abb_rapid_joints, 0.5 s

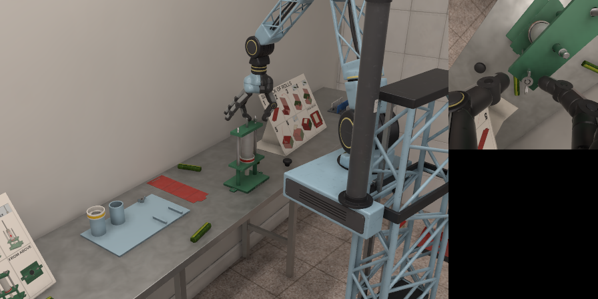R joints 24 20 20 118 -9 42 -52, 606 -65 1049, 2 1 -100, 60 80 2, 38, tips 0 -31 176, 30 117 163, 0 31 178, -30 118 163. Torso joints 535. Base. Camera -696 1162 1729, 70 -57 -42, -64 -77 -1
MoveAbsJ [24.4,19.7,20.2,118.4,-8.6,42.4,-51.9], vmax, fine, tool0;
g_MoveTo 38.2;
Set_thumb [0.0,-30.8,176.1];
Set_index [30.3,116.6,163.4];
Set_middle [0.0,30.7,177.6];
Set_ring [-30.3,117.6,162.9];
Set_torso [535.4];
Set_base [0.0,0.0,0.0];

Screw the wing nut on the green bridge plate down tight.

MoveAbsJ [25.4,20.4,19.1,117.3,-8.4,42.8,-51.4], vmax, fine, tool0;
g_MoveTo 38.8;
Set_thumb [0.0,-32.8,176.0];
Set_index [30.3,123.6,157.4];
Set_middle [0.0,29.4,178.5];
Set_ring [-30.3,124.6,157.2];
Set_base [-0.3,0.0,0.0];
